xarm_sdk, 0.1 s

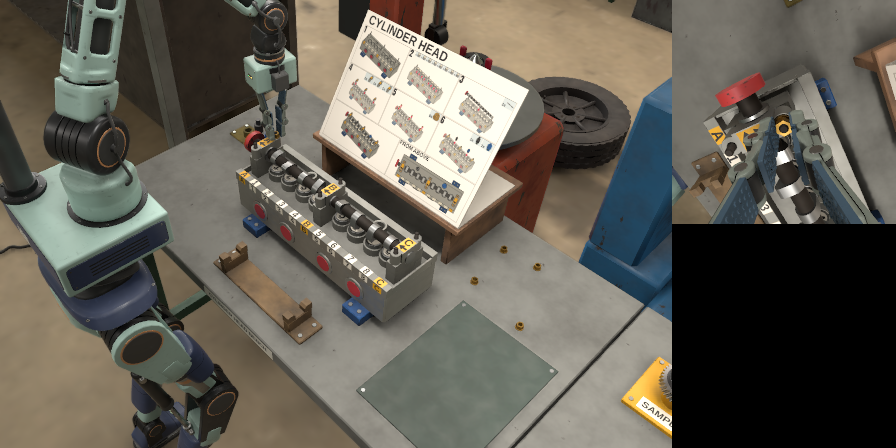R 441 18 213, 0 0 -100, 99 -15 0, 14. Base. Camera -246 -980 1120, 46 53 -71, 75 -66 0
arm.set_servo_cartesian([441.1, 17.6, 213.3, -179.8, 0.3, 81.6])
arm.set_gripper_position(88)
base.move(0.0, 0.0, 0.0)

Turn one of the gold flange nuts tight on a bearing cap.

arm.set_servo_cartesian([441.0, 17.9, 214.3, -180.1, 0.4, 56.8])
arm.set_gripper_position(1)
